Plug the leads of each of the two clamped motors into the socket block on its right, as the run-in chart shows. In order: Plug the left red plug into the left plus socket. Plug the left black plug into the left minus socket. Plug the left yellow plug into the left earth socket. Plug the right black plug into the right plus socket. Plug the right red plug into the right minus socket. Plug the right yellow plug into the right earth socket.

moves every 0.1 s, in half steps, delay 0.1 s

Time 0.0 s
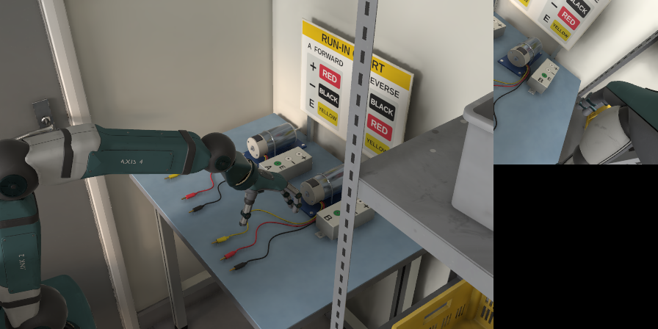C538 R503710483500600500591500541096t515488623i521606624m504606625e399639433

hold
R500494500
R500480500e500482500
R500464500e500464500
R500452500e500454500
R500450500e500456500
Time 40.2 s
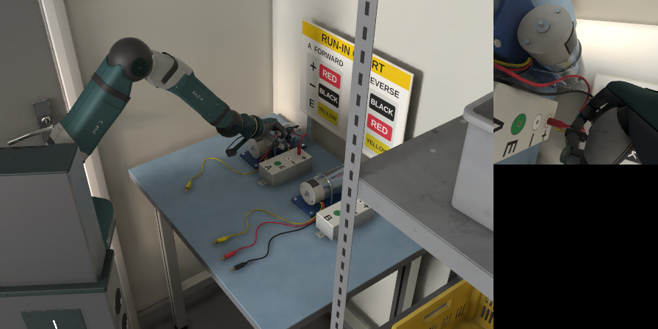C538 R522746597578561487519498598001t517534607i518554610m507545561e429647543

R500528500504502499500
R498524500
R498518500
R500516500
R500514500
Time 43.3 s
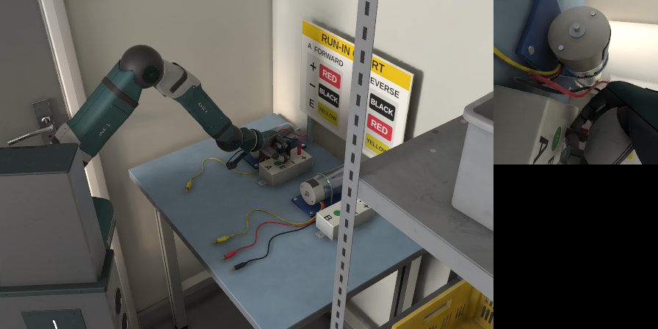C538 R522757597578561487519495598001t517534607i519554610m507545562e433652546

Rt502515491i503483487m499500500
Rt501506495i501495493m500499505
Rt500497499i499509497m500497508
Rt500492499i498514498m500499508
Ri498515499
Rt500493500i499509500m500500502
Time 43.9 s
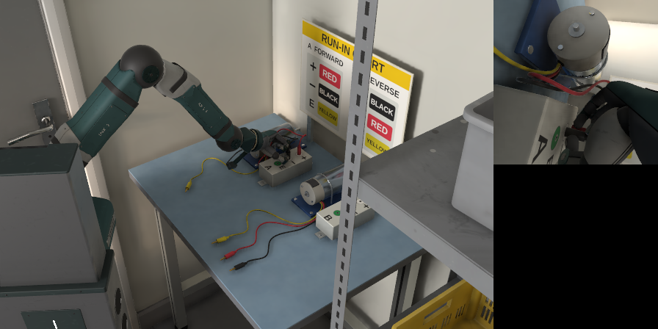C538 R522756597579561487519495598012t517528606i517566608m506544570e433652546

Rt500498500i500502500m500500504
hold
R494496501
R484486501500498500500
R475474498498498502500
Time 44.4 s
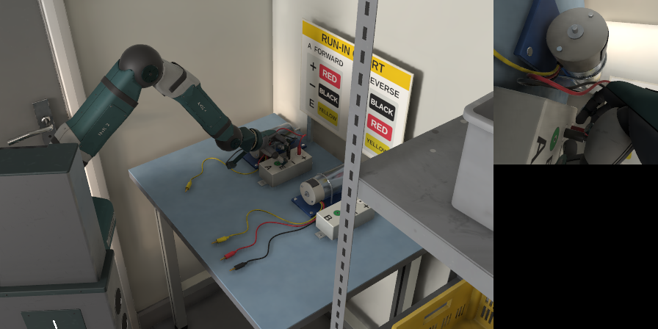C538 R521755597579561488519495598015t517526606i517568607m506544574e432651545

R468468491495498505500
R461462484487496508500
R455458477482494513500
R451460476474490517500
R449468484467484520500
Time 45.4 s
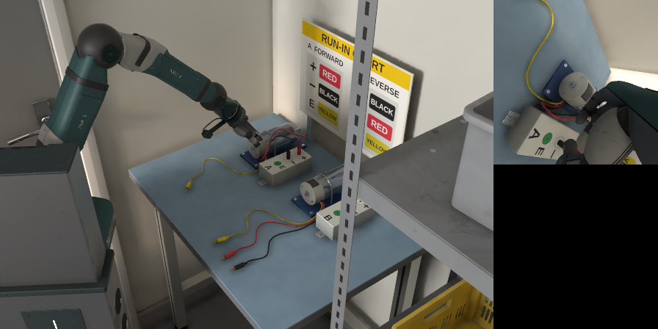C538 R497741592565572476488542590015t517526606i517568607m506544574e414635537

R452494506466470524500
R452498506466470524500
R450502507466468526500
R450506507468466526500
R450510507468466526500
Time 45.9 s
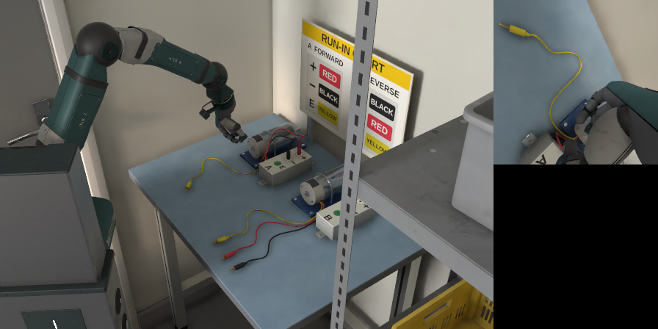C538 R483740593557577471453560565015t517526606i517568607m506544574e413636541

R450516505470466527500
R450520507470466527500
R450526507471466529500
R450528505473464529500
R452530504475466529500
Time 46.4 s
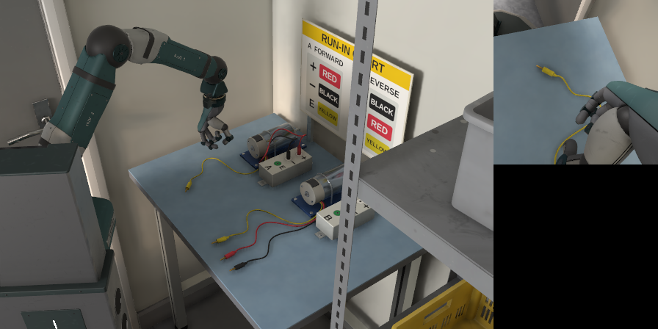C538 R471745594548581467425558533015t517526606i517568607m506544574e416641548

R452532504475466531500
R458534503475468531500
R466536502478474528500
R476530500485482519500
R490516500493492509500
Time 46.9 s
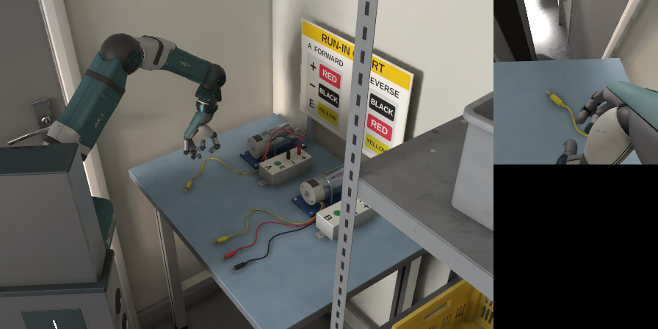C538 R459754595537584461408539498015t517526606i517568607m506544574e419651559

hold
hold
R500500500
R495504495495500505500
R487512482490498510500
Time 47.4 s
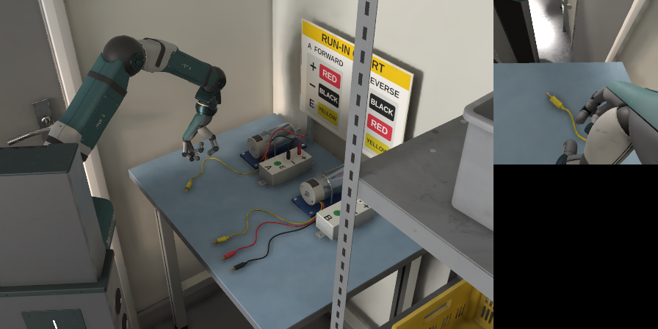C538 R458755594535584459407536495015t517526606i517568607m506544574e420654562

R479520475484496515500
R477520472483496517500
R477522472481496519500
R476522470481496519500
R474524468481496519500
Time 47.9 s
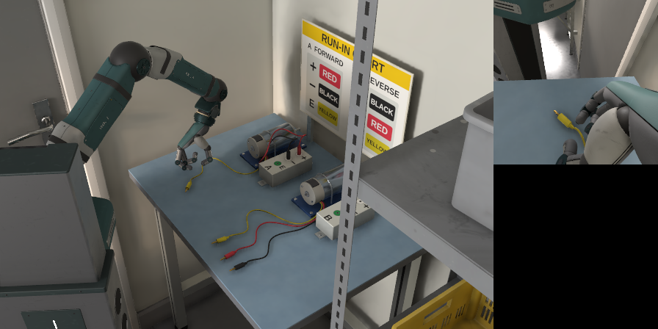C538 R452761586524582447403520487015t517526606i517568607m506544574e423660565

R474524468481496519500
R477530472481496519500
R482538477481498518500
R487540486484500513500
R495534493491500508500
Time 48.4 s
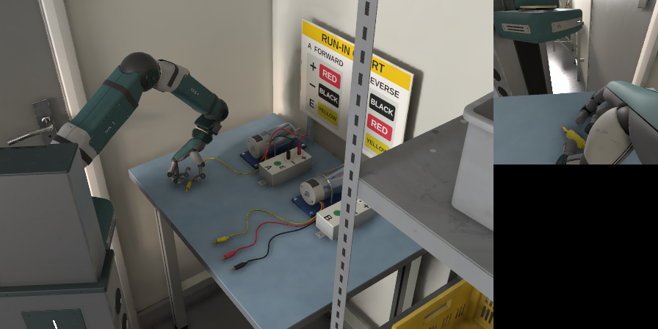C538 R446769579512575435401501483015t517526606i517568607m506544574e427671570

R498522498
hold
hold
Rt500505501i500496501
hold
hold
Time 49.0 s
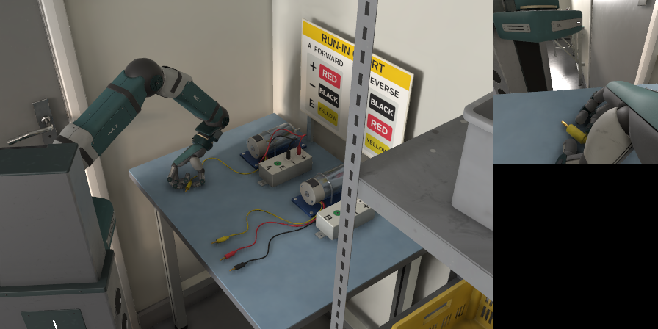C538 R445771579511574434401500483013t518527606i518567608m506544574e427673571

Ri500495500
Ri500495500
R500504500t499502500i500495500
Rt499497500i500495500
Ri500495500
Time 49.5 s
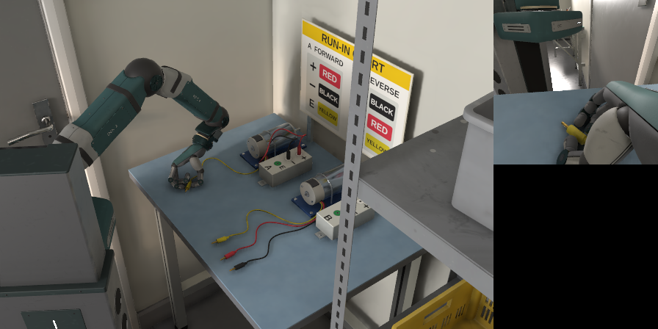C538 R445771579511574434401500483008t518529607i518561608m506544574e427673571

Ri500495500
Ri501495500
Rt500499500i501495500
Ri501495500
Ri500495500
Ri500495500
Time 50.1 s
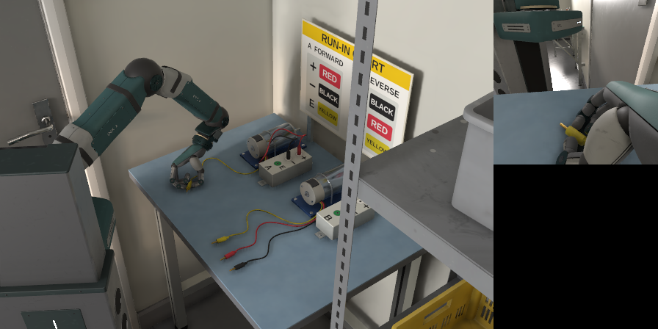C538 R445771579511574434401500483006t518528606i519556608m506544574e427673571

Rt500507498i501493496m500500499
Rt501516493i503487490m500500497
Rt502522489i504483486
Ri504484488m500500497
Rt501520489i504481487m500500497
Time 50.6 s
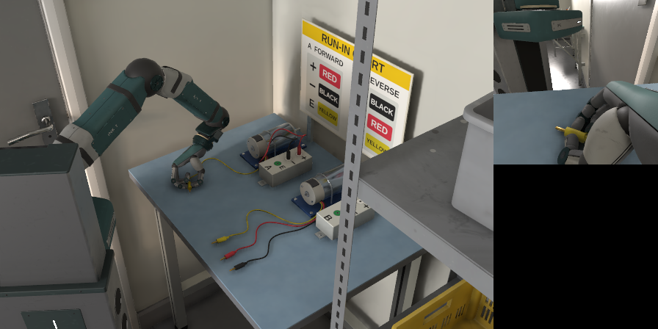C538 R446771579511574434401500483001t518533606i519554607m506544572e428673571

R498494500m500500497
R498486500m500500497
R500480500501500496500t502517489m500500497
R502476502503502493500t502513492i504484488m500500497
R503474504505502491500t501509494i503487491m500500497
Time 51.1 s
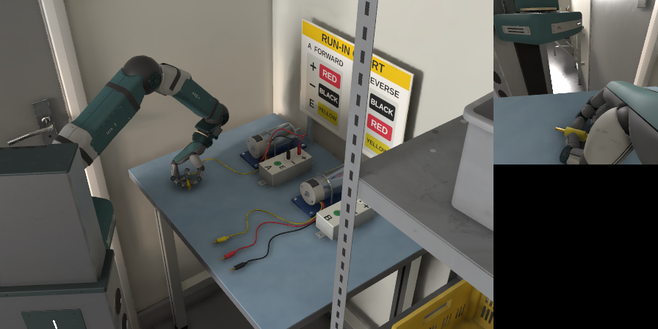C538 R446768579513575435401502484000t518534606i519555609m507544567e427670570

R505474505505502491500t501507495i503489492m500500497
R503484504503502493500m500500497
hold
R500498500500500500500
hold
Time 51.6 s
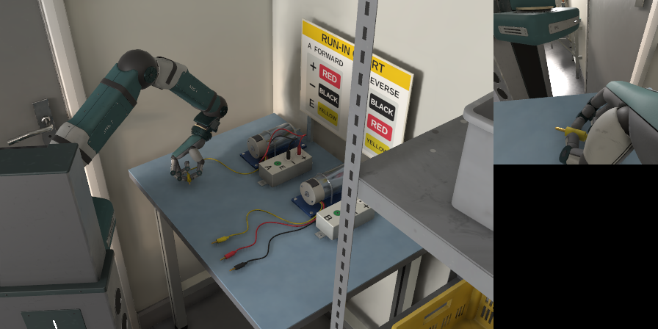C538 R446764580515576436401507485001t518534606i518555609m507544563e425666568

hold
hold
R513488502506506489500
R523472504512512478500
R529464503516516473500
R531464503518518473500
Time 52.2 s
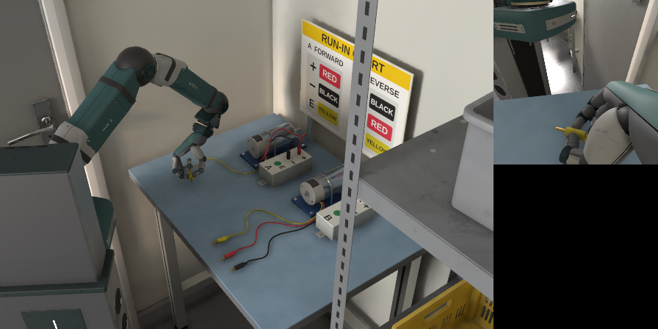C538 R450760580519578440402518492001t518534606i519555609m507544563e424659563

R531462505517520471500
R533460504519522470500
R536462506521522470500
R539464505521524468500
R542466507523526468500
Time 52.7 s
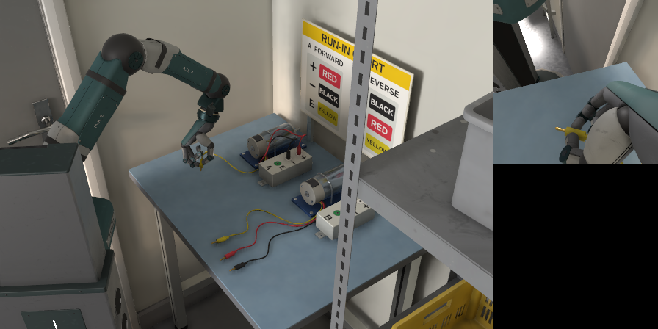C538 R459751582530581449411543516001t518534606i519555609m507544563e420646553

R544468507523526468500
R546470506525528467500i503487492m500501500
R548474508527528467500t500510494i503485490
R548478508527528467500t501512493i504484489
R550482508529530467500t501514492i504482487
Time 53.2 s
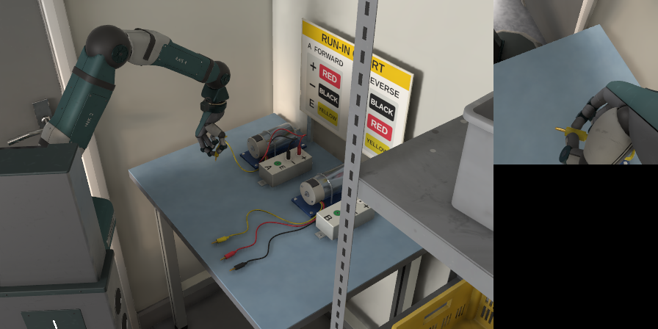C538 R471744584541580457432558544001t518534606i519555609m507545563e416639545

R552484507531530468500t502516490i505480485
R554486507531530468500t502518488i505479483
R554486507531528470500
R554488507533528470500
R552492507533526470500
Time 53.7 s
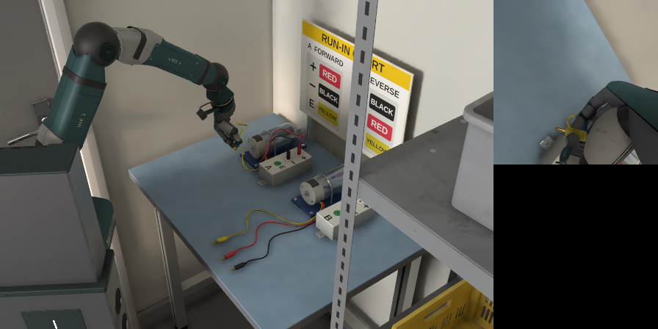C538 R487739587554577466470555578001t518534606i519555609m507545563e412634536

R552494507535526470500
R552500507536524472500
R550508508534522474500
R548514506534520476500
R548518506532518476500
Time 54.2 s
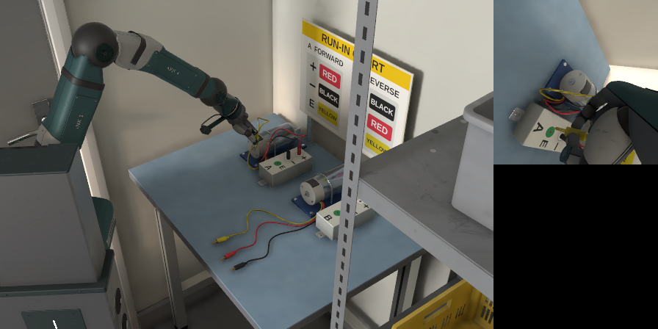C538 R501739589566571476501531595001t518534606i519555609m507545563e414634535

R544524507531516478500
R542528507529514479500
R536530506527512481500
R529528503524510484500
R518520501514506489500
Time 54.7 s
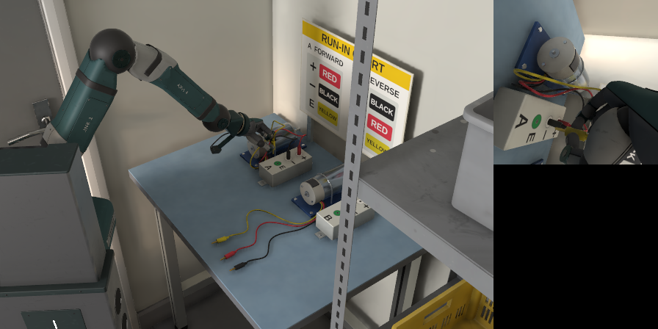C538 R512744591575564485518502598001t518534606i519555609m507545563e423641539

Rt502516490i505480484
Rt501514491i504481486m500500499
Rt501510494i503485489
Rt501506496i503488492
hold
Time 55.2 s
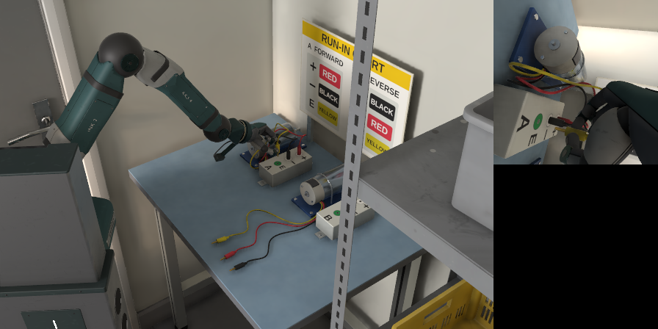C538 R514746591577562486520498598001t518534606i519555609m507545562e424642539

hold
hold
R498512502
R496524503502500502500
R498528500
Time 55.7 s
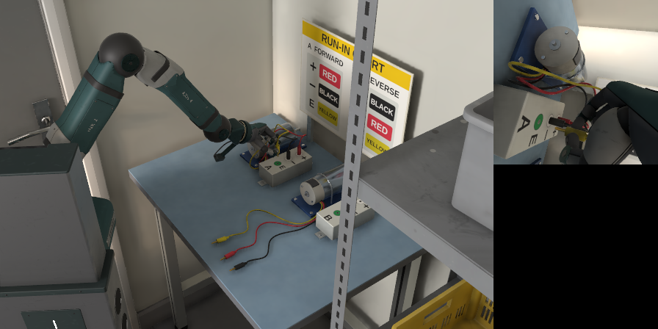C538 R514748591577562486520498598001t518534606i519555609m507545562e425643540

R498522500
R500516500
R500514500
R500512500
R500510500
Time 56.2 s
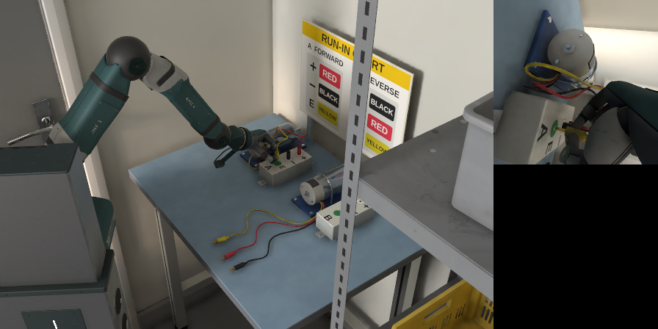C538 R514753591577563486520497598001t518534606i519555609m507545562e428646542

R500508500500500502500
Rt500507496i503487491
Rt501510495i504485490m500500501
R498502498500500500500t501512493i504484488
Rt501514492i504482486
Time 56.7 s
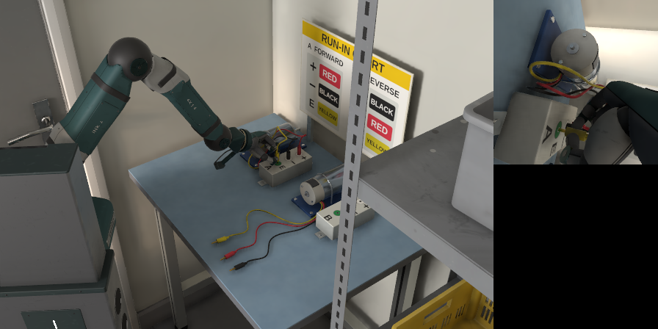C538 R514754591576563486520497598001t518534606i519555609m507545562e428646542

Rt502516490i505480484
R500504498t502518489i505479483
R499510496
R497516496
R497520496
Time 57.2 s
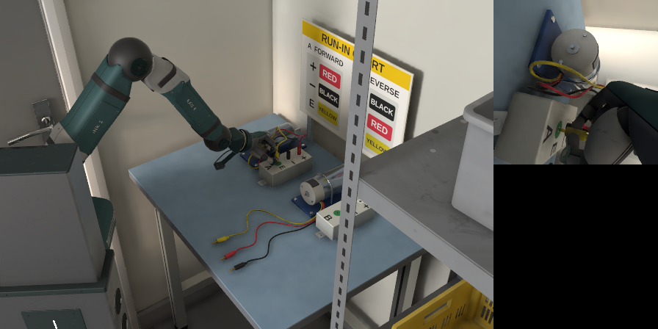C538 R514754591577563486520497598001t518534606i519555609m507545563e429647542

R497520496
R497520496
R497522496
R497522496
R497522496
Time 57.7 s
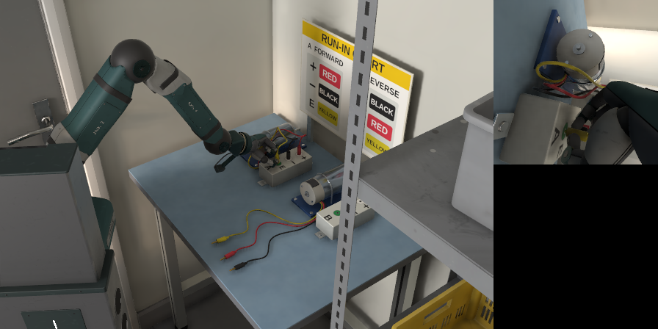C538 R514757591577563486520496598001t516535606i519555609m507545563e430648543

hold
hold
R497510496t504518488i505479484
R497504496
R497500496
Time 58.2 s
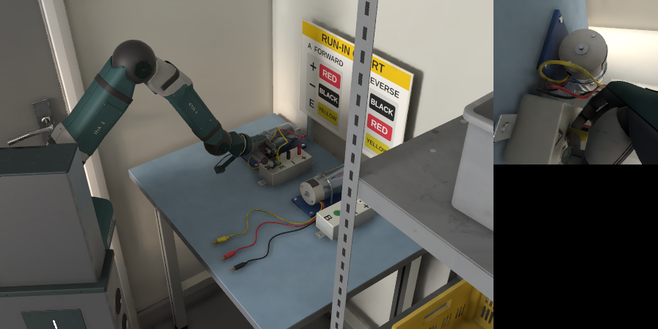C538 R514757591577563486520496598001t516535606i519555609m507545563e430648543

R497496496
hold
hold
Rt502514491i504483488
Rt500505497i501494496
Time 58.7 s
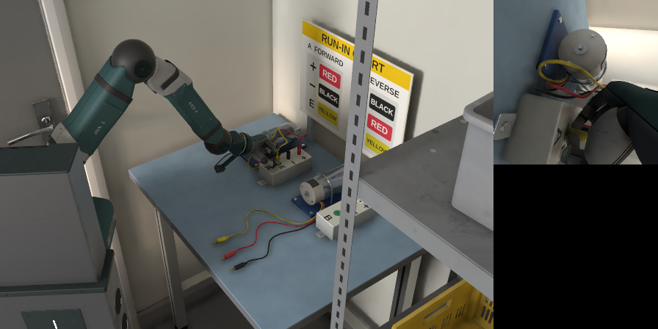C538 R514757591576563486520497598001t517535606i518555609m507545563e429648543

Rt500499500i500501500
Rt500496501i500503500
Rt500494501i500505499
Rt499488500i498514498m500499505
Rt500494500i498513498m500500506
Rt500497499i499507499m500500506
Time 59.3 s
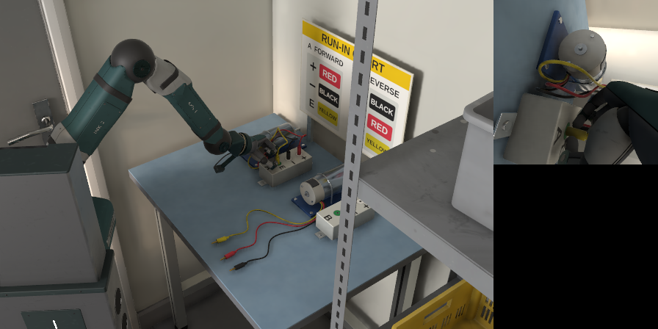C538 R513756591576563486520497598014t517526607i517565608m507544565e429647543

R498498500m500500506
R490488502i500498500
R478478502498498500500m500499504
R469466495494496503500
R463462484489496508500
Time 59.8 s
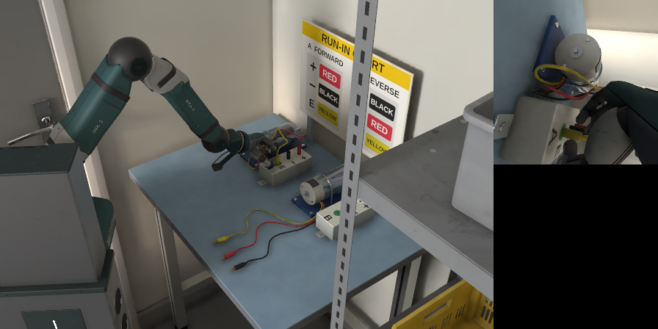C538 R510753591576563487519498598016t517525606i517569608m507544573e425643541

R460454468482496513500
R463454452475496519500
R476462429468496524500
R489474411462496527500
R499482399460496529500
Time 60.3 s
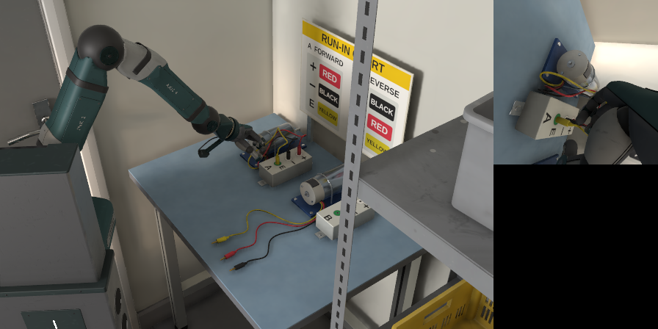C538 R501743578567570475514522597016t517525606i517568608m507544574e413633531

R504484394461494533500
R506486391462494537500
R507488389466494538500
R507496387470494540500
R507502385473492543500
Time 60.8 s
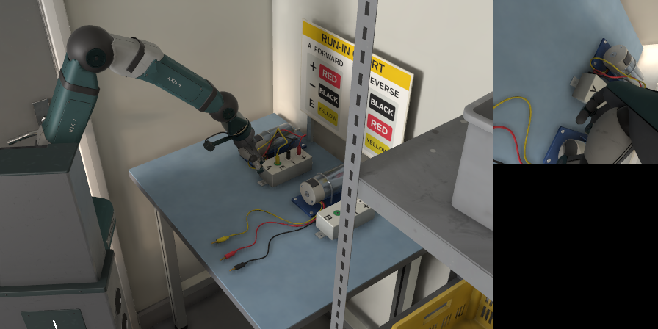C538 R501740550547575454496554584016t517525606i517568608m507544574e415632524

R506510383477492545500
R506518383483492545500
R505526386487494545500
R503532388492494546500
R503536388498496547500
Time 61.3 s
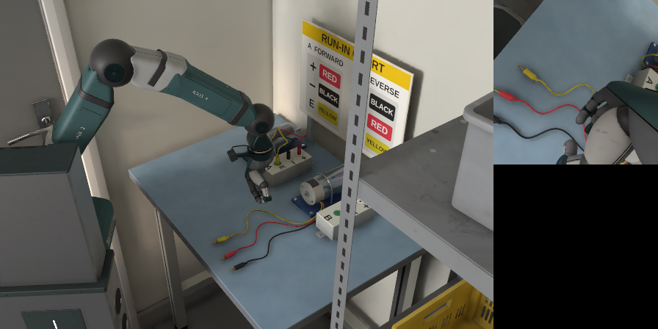C538 R501744521520580444466559573016t517525606i517568608m507544574e430640517

R504538394502496546500
R502542408506494546500
R502546429509494541500
R501532461506496525500
R500512490502500510500
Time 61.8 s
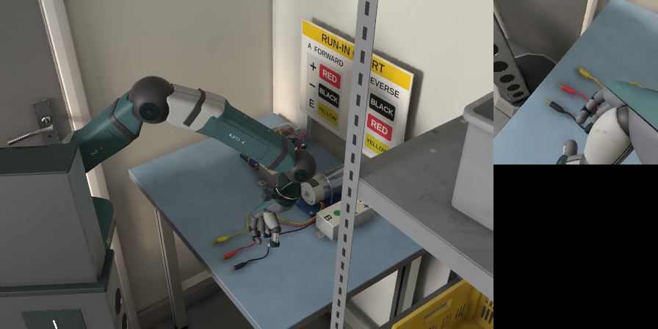C538 R500754496490585448443538572016t517525606i517568608m507544574e448657507

hold
hold
hold
hold
R488508502502498510500
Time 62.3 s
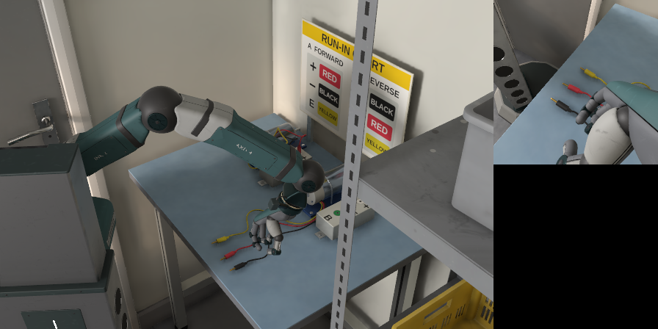C538 R500755496489584448442537573016t517525606i517568608m507544574e448658507

R478518504503496520500
R472522505504496524500
R470522503504496524500
R470522503504496526500
R470524503505496528500
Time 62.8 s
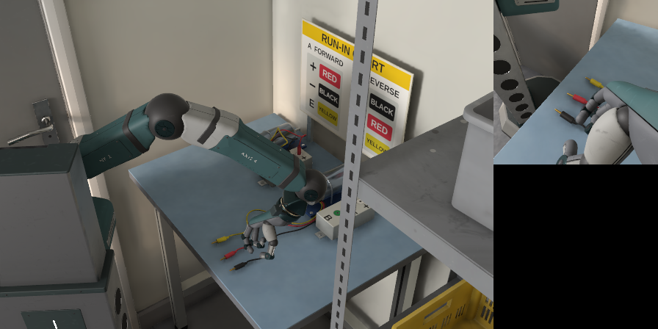C538 R493759496476583449434524571016t517525606i517568608m507544574e453665507

R468526505505496528500
R468528505505496528500
R472534503504496526500
R480538501504498524500
R486536502501500516500
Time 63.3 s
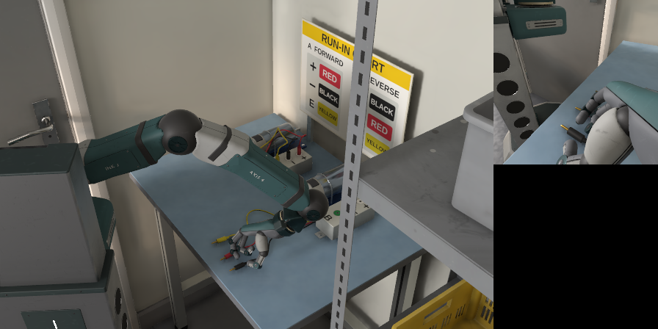C538 R485767497458576451428504569016t517525606i517568608m507544574e458677507

R494528501
R498516500
hold
R500504500500500500500m499500503
hold
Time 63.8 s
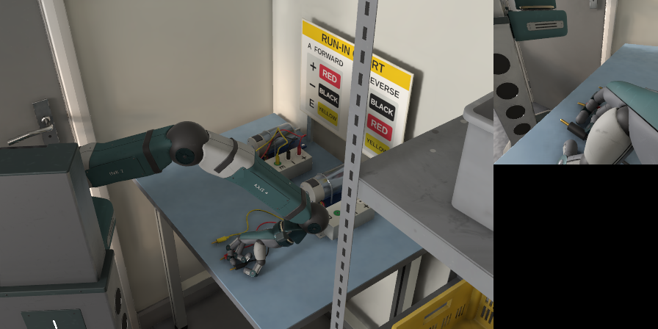C538 R484771498454574451427500569015t517525606i517568608m507544572e460680507

hold
Rm500500504
hold
hold
Rm500501504
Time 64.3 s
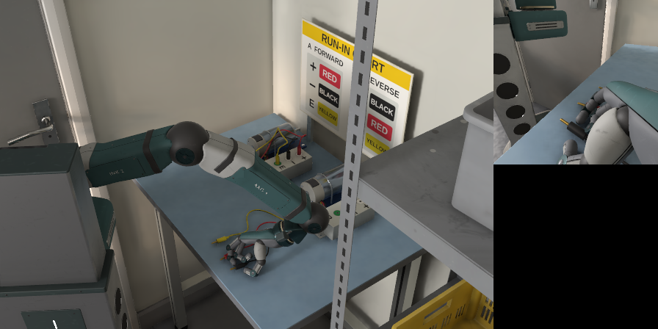C538 R484771498454574451427500569015t517525606i517568608m506543573e460680508

hold
R497502496m500501504
R495498493500502500500m500500504
hold
Rm500500501
